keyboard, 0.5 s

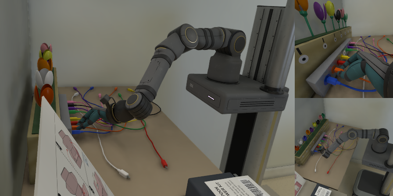R -181 379 754, -75 61 -27, -33 1 94, 0, tips 13 30 104, 13 48 105, 5 37 52. Base. Camera 413, 3 33 94, 100 -10 0

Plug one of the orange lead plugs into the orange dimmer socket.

> a1 x1 thumb 0 5 -3 index 1 -5 -4
